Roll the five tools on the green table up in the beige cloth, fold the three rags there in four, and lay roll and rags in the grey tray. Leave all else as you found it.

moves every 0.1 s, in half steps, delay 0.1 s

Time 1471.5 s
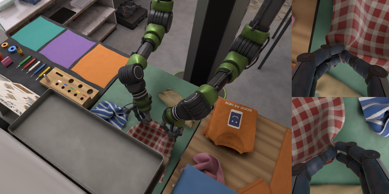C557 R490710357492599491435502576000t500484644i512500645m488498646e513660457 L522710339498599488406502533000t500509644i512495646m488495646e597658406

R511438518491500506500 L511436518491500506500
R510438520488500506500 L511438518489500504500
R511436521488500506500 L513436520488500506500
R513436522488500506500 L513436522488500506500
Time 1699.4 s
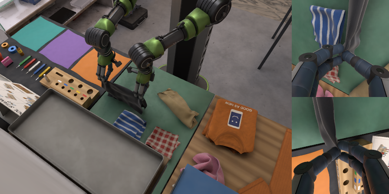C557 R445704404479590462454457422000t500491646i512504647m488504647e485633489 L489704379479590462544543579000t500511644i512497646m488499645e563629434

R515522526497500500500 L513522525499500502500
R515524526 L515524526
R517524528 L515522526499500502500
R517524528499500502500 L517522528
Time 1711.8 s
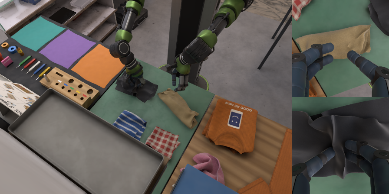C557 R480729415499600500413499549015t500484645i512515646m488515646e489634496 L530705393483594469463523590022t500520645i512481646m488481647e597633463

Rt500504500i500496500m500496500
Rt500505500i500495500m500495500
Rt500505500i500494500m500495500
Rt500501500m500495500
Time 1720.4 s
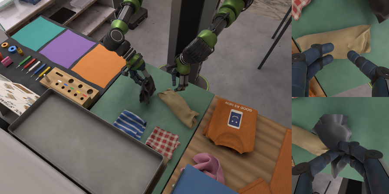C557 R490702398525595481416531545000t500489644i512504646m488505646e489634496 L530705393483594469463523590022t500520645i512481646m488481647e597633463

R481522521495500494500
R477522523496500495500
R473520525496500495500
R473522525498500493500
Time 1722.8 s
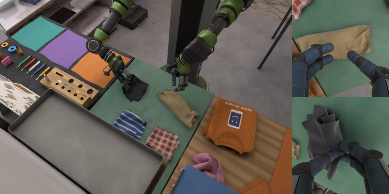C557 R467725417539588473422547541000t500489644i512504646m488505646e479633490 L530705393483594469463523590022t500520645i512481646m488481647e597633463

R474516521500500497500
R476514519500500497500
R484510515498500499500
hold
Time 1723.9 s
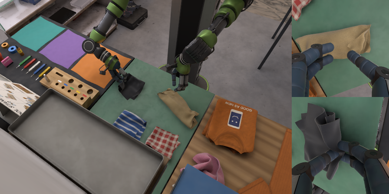C557 R462728421540587472423549541000t500490644i512504646m488505646e474631488 L530705393484594469463523590022t500520645i512481646m488481647e597633463

R522442487510500517500 L506462495502496501500
R530416483513500525500 L510446490500492503500
R530410483514502528500 L513444490500492503500
R526408482512502527500 L511446486500490503500
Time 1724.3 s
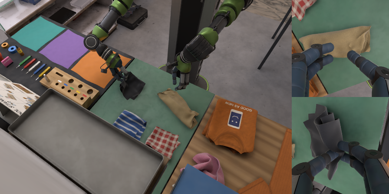C557 R465718418531592478418538543000t500490644i512504646m488505646e486634498 L531698392484594469460522589022t500520645i512481646m488481647e597633464

R520412483509502524500 L510450483502490504500
R515414481505502519500 L509454479502488504500
R510418480504502518500 L510454477501488506500
R509418479504502518500 L510456477499486504500
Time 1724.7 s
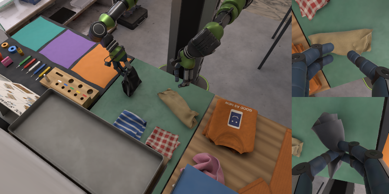C557 R468703415517597483414523546000t500490644i512504646m488505646e491635503 L533690389483594469454520586022t500520645i512481646m488481647e596633464

R509418479503502520500 L510458480501486506500
R507416480501502516500 L510462480499488504500
R506416479496500512500 L510464480499490504500
R503414480494500508500 L507466480499490504500
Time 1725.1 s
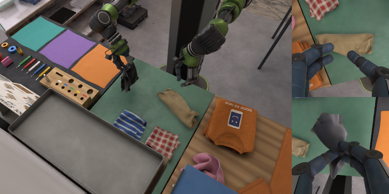C557 R469689411506599484413513548000t500490644i512504646m488505646e492635505 L534683385483593468447519583022t500520645i512481646m488481647e595633463

R501414478492500507500 L507468480499490504500
R501412478492500507500 L506470482499492504500
R500412477492500507500 L507470480499492504500
R500410477492500507500 L507470480499492504500
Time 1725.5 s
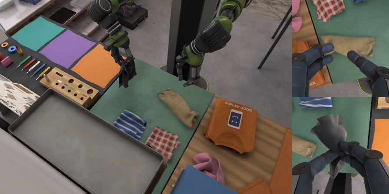C557 R469674407501598480412511547000t500490644i512504646m488505646e491634503 L535677381482593467442518579022t500520645i512481646m488481647e594634462

R499410474492502507500 L506470482499490504500
R498410473492500507500 L506472482499490504500
R496412472492500507500 L504474481499490504500
R495412471492500507500 L505474481499490504500
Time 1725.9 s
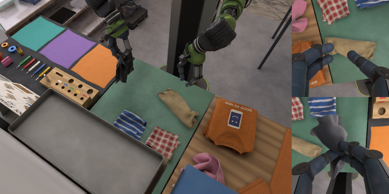C557 R469659403497597475412509547000t500490644i512504646m488505646e489634498 L536672378482592465437516576022t500520645i512481646m488481647e593634461

R496414469492502507500 L503472480499490504500
R497416468492500507500 L503472480499492504500
R495416466492500507500 L503470480501492506500
R495416464494500505500 L503470480501492506500
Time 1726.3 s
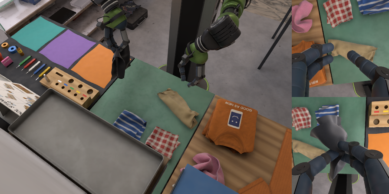C557 R468646398493596472412508547000t500490644i512504646m488505646e486634492 L537668374481591464433515573022t500520645i512481646m488481647e592634459

R493414460492502504500 L504470478501490506500
R491412453492502504500 L503468477499488504500
R489408449492500504500 L501466476499490504500
R488408443493500502500 L501466476499490504500
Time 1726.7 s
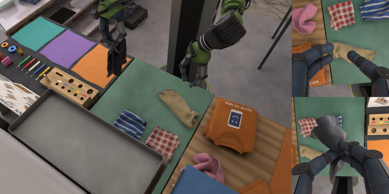C557 R466631390490594467412507547000t500490644i512504646m488505646e482631481 L537663370480591463429512569022t500520645i512481646m488481647e590634456

R486410439493500502500 L499468474501490506500
R484416435492502504500 L499470474501488506500
R482424434492502504500 L499470474501488506500
R480438434492502504500 L498472476501490506500
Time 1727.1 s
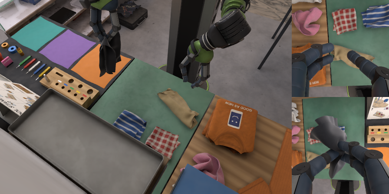C557 R463614378488592463412508547000t500490644i512504646m488505646e476623463 L537657365480591462423509563022t500520645i512481646m488481647e588635451

R478452433492500504500 L499474479499490504500
R478468433 L496478482499492504500
R478478430496500502500 L495480484499492504500
R476484429497502500500 L495482484499494504500
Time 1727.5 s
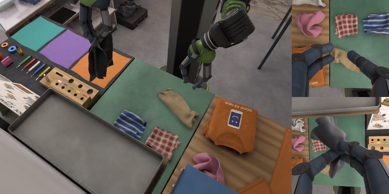C557 R460607367486591460412508547000t500490644i512504646m488505646e473618455 L536653361480590461420507559022t500520645i512481646m488481647e588634448

R473486427 L495484484499494504500
R472488424 L495486484499494504500
R471490423 L495486486499494504500
R469492421 L495488486499492504500
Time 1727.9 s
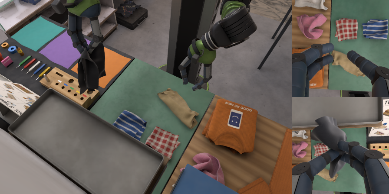C557 R456604354486591460413508548000t500490644i512504646m488505646e471611447 L535651358479589461418505556022t500520645i512481646m488481647e587634446

R468492420498502499500 L494488488499494504500
R466494419 L494490488499494504500
R466494419 L496492489499494504500
R475496441 L496494492
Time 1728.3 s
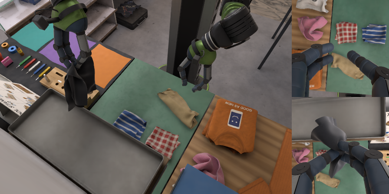C557 R449603337487591460413508548000t500490644i512504646m488505646e466599436 L534649355478589459415503553022t500520645i512481646m488481647e586634443

R486496469
hold
hold
hold
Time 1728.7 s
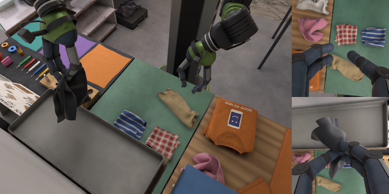C557 R447603331486591460413509549000t500490644i512504646m488505646e465596434 L534648354478588459414502551022t500520645i512481646m488481647e586634443

hold
hold
hold
hold
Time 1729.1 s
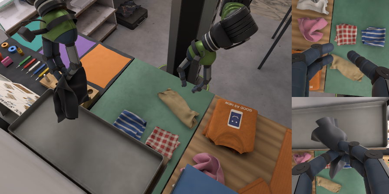C557 R447603331486590459413509549000t500490644i512504646m488505646e465596434 L534648354478588459414502551022t500520645i512481646m488481647e586634443

R500498503
hold
hold
hold
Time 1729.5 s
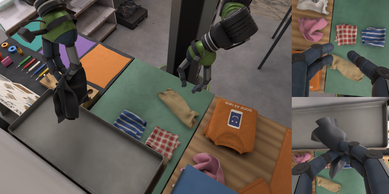C557 R447603331486590459413509549000t500490644i512504646m488505646e465596434 L534648354478588459414502551022t500520645i512481646m488481647e586634443

hold
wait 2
L500500503
Re498500496 L500506503e500508497
R500496503e498504493 L500514503e500514497
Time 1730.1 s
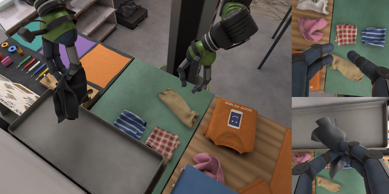C557 R447603331486590459413509549000t500490644i512504646m488505646e465596434 L534648354478588459414502551022t500520645i512481646m488481647e586634443

Re497510490 L500520503e500524497
Re496512489 L500526503e500528497
Re495516486 L502532501e500534497
Re495518486 L502536501e500540497
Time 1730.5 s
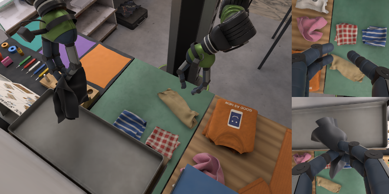C557 R446603331486590459413509549000t500490644i512504646m488505646e465599432 L534652354478588459414502551022t500520645i512481646m488481647e586639443

Re495520484 L500542503e498544496
Re493520482 L500544503e498548496
Re493522482 L500548503e500550497
Re493520482 L500550503e500552497
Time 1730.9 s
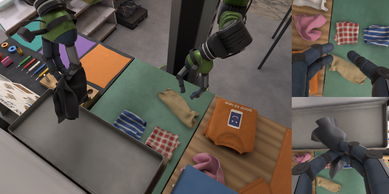C557 R447603331486590459413509549000t500490644i512504646m488505646e464603430 L534660354478588459414502551022t500520645i512481646m488481647e586647443

Re493520482 L500552503e498552499
Re493520482 L500554503e498552499
Re493518482 L500552503e500552497
Re495518484 L500550503e498552496
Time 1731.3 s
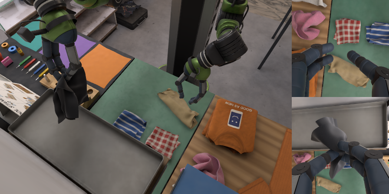C557 R447603331486590459413509549000t500490644i512504646m488505646e463607427 L534670354478588459414502551022t500520645i512481646m488481647e586656443

Re495518484 L499546502e498552496
R500498503e494516485 L500542500e498548496
Re495514486 L502538501e498542496
R500498503e496510489 L502532501e500536497
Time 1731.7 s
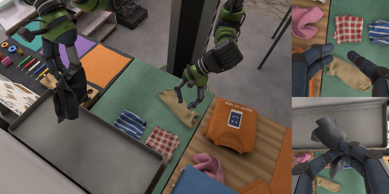C557 R447603331486590459413509549000t500490644i512504646m488505646e462610424 L534678354478588459414502551022t500520645i512481646m488481647e586664443

Re497508490 L500528503e500528497
L500520503e500522497
R500500503 L500514503e498514499
Le500508497
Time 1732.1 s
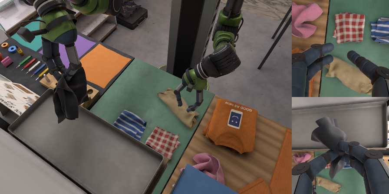C557 R447603331486590459413509549000t500490644i512504646m488505646e461611423 L534683354478588459414502551022t500520645i512481646m488481647e586669443

R500500503
hold
hold
R510502483498500499500
R519506464
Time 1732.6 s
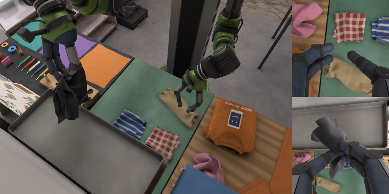C557 R446603331486590459413509549000t500490644i512504646m488505646e462611423 L534683354478588459414502551022t500520645i512481646m488481647e586669443

R527510448498498496500
R525512447498498496500
R521516449496498495500
R517516450495498496500
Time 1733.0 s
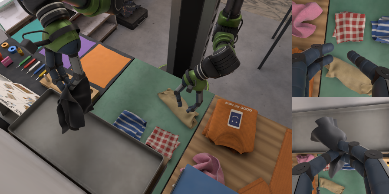C557 R450605323488590459413510548000t500490644i512504646m488505646e464608421 L534683354478588459414502551022t500520645i512481646m488481647e586669443

R515520454495496496500
R514522455495496494500
R510526457495496494500
R509528459495498494500
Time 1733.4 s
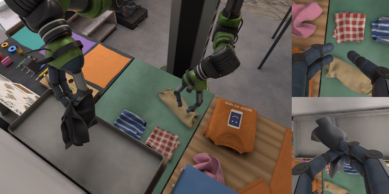C557 R453609313492590457412515546000t500490644i512504646m488505646e465602418 L534683354478588459414502551022t500520645i512481646m488481647e586669443

R506530462495498494500
R505532466496498495500
R503522477
R502510491498498499500
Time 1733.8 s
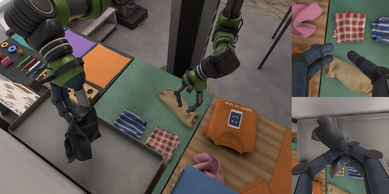C557 R454615306496589455412518544000t500490644i512504646m488505646e465597417 L534683354478588459414502551022t500520645i512481646m488481647e586669443

hold
hold
R499498504
hold
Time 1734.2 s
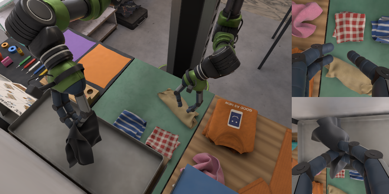C557 R455615305497589455412519544000t500490644i512504646m488505646e465597417 L534683354478588459414502551022t500520645i512481646m488481647e586669443

hold
hold
hold
hold
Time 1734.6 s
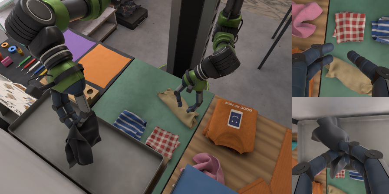C557 R454615305497589455412519544000t500490644i512504646m488505646e465597417 L534683354478588459414502551022t500520645i512481646m488481647e586669443

R501496506
hold
hold
hold
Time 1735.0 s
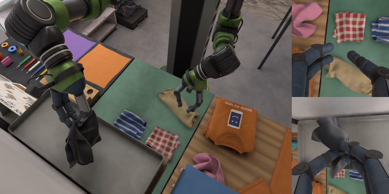C557 R454615305497589455412519544000t500490644i512504646m488505646e465597417 L534683354478588459414502551022t500520645i512481646m488481647e586669443

R490512507497498498500
R479526511495496494500
R470538517494496491500
R466538519494496491500
R467536520494496491500
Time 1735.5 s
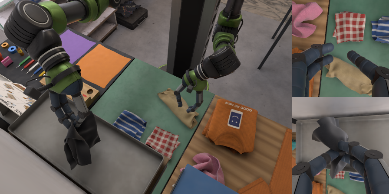C557 R451620307501588452412523541000t500490644i512504646m488505646e462601419 L534683354478588459414502551022t500520645i512481646m488481647e586669443

R467536520494496491500
R470532520496496492500
R469530521498496493500
R467528523496496495500
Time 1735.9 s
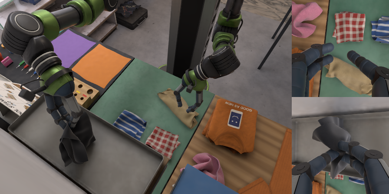C557 R445626309506586450412529539000t500490644i512504646m488505646e458605422 L534683354478588459414502551022t500520645i512481646m488481647e586669443

R466526525496498495500
R466526525496498495500
R466524525498498496500
R465522523498498496500
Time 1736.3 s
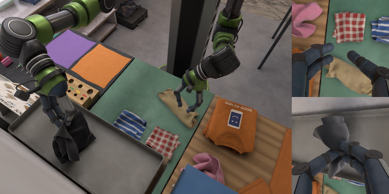C557 R440631313510585449413532537000t500490644i512504646m488505646e454609425 L534683354478588459414502551022t500520645i512481646m488481647e586669443

R465522523498498496500
R466524525498498496500
R466524525
R467522523498498499500
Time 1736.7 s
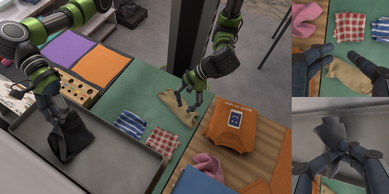C557 R433635316512584448413534535000t500490644i512504646m488505646e451611428 L534683354478588459414502551022t500520645i512481646m488481647e586669443

R467520523
R467520523
R469520524
R466520525498500499500
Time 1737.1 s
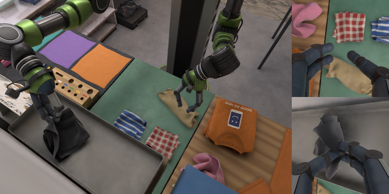C557 R428639320513584447413535534000t500490644i512504646m488505646e448612430 L534683354478588459414502551022t500520645i512481646m488481647e586669443

R468518526
R469518524
R469518524
R467518523
